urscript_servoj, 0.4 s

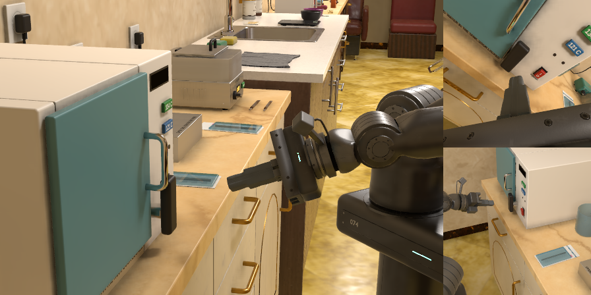R joints 80 -76 88 138 73 11 134, 522 73 113, 74 -58 -34, -17 -65 74, 0. Camera 1077 900 467, -52 -81 -29, -84 54 0
servoj([1.3890, -1.3204, 1.5332, 2.4052, 1.2805, 0.1903, 2.3361])
rq_move(255)

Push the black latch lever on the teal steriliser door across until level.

servoj([1.4467, -1.1493, 1.6095, 2.4054, 1.2476, 0.0189, 2.2957])
